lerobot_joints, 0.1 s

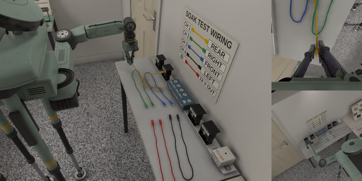R joints -92 104 84 92 -104 -94 -109, 612 374 81, 1 1 -100, -96 -29 -1, 10. Torso joints 576. Base. Camera 374 -657 756, 19 73 -66, 97 -26 -1
{"j1.pos": -91.8, "j2.pos": 104.5, "j3.pos": 84.4, "j4.pos": 92.2, "j5.pos": -104.1, "j6.pos": -94.2, "j7.pos": -108.5, "grip.pos": 9, "t1.pos": 575.8, "forward.pos": 0.0, "left.pos": 0.0, "turn_left.pos": 0.0}

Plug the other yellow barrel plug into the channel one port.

{"j1.pos": -92.1, "j2.pos": 104.5, "j3.pos": 80.6, "j4.pos": 93.5, "j5.pos": -104.3, "j6.pos": -95.0, "j7.pos": -96.4, "grip.pos": 0, "t1.pos": 574.9, "forward.pos": 0.0, "left.pos": 0.0, "turn_left.pos": 0.0}
